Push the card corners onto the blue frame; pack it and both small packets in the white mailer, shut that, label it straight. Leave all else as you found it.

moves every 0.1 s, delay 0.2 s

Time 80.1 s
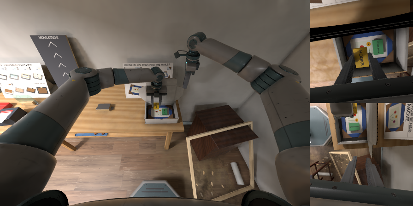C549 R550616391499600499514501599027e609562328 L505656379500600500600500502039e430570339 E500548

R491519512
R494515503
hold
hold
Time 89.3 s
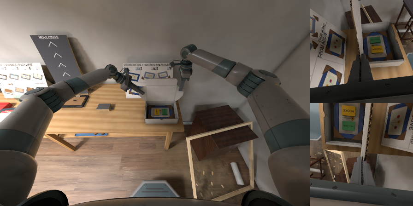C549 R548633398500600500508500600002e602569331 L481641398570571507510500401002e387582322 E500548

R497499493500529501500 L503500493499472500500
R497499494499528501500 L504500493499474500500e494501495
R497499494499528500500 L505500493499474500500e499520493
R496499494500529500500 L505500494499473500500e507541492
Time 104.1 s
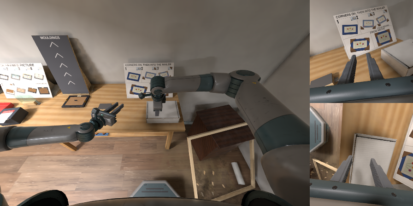C549 R504647361499598521498479598054e588571336 L443637368532531589594500466030e348584279 E500548

B491548500
B490554499
L500499499 B489560499
B489563499
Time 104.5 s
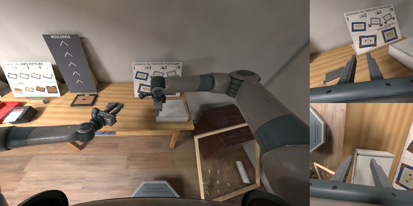C549 R505647361499598521498479598054e592571337 L444637368532531589594500466030e352584280 E500548

B489565499
B488565499
B488564499
B489561499
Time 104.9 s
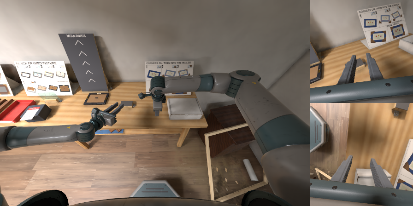C549 R505647361499598521498479598054e593571337 L444638368533531589594500466030e353584280 E500548

B490557500
B490552500
B492545499
B493537499
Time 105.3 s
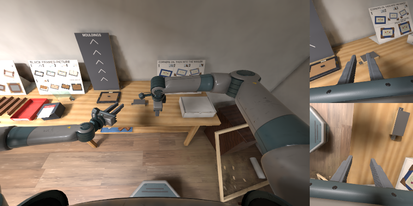C549 R505647361500598521498479598054e593571337 L445638368533531589594500466030e353584280 E500548

B495528500
B497519500
B499509500
hold
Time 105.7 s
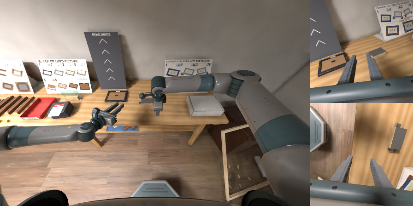C549 R506647361500598521498479598054e592571336 L445638368533531589594500466030e352584280 E500548

hold
hold
hold
hold
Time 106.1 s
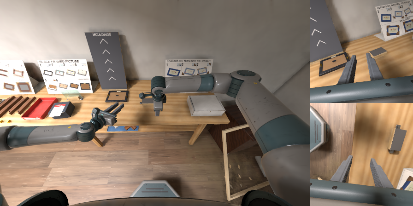C549 R505647361499598521498479598054e589571336 L444637368533531589594500466030e349584279 E500548

hold
hold
hold
hold
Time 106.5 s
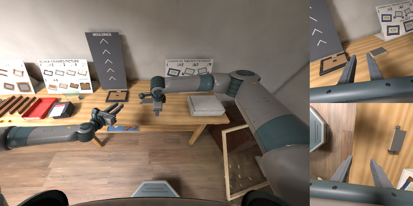C549 R505647361499598521498479598054e589571336 L444638368533531589594500466030e349584279 E500548

hold
hold
L490500497501500504500
L478500495501500508500
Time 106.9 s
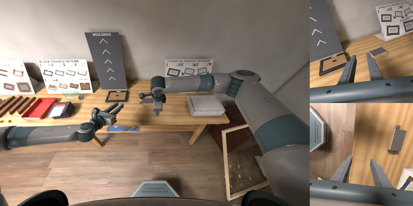C549 R505647361499598521498479598054e589571336 L444637368533531589594500466030e349584279 E500548

L460502492502500514500
L446502489502501518500
L434504487502501522500e478469461
L428504486503500524500
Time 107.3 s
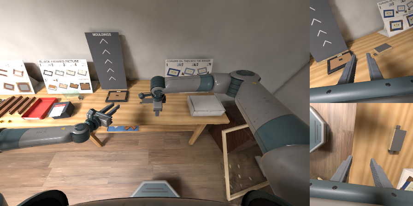C549 R505647361499598521498479598054e589571336 L435638367529533590593510466030e346581275 E500548

L425504486503500526500
L424504486503500526500
L423503486503500526500
L424503486503500526500
